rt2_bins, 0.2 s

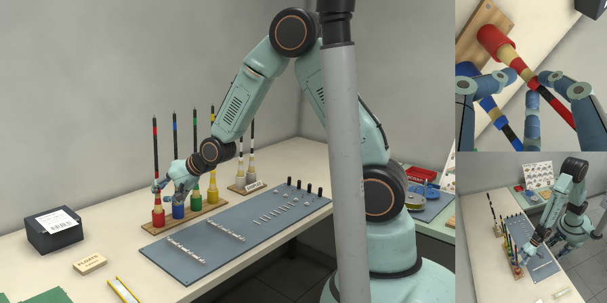R 522 171 121, 74 22 -64, 61 18 77, 25, tips 0 -27 146, 14 10 150, -14 10 150. Base. Camera -342 762 603, 67 -67 -33, -71 -71 1

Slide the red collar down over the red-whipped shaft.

0 127 128 128 128 128 128 236 128 128 128 130 129 129 126 128 129 128 128 128
